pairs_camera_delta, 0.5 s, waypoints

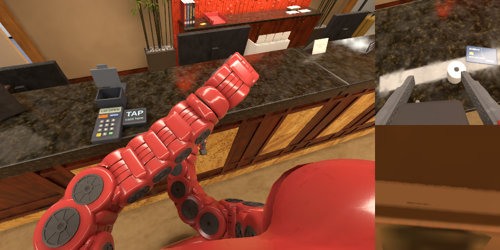R 32 146 802, 0 64 77, 96 -23 19, 80. L 107 -148 660, -12 -2 99, 99 -11 11, 80. Camera 1701, 0 -63 -77

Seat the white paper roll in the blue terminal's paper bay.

R: position x=+0 y=+0 z=+0 rotation rx=+0.1 ry=+0.1 rz=+0.0 | L: position x=+39 y=+0 z=+8 rotation rx=+8.9 ry=+2.7 rz=+2.8
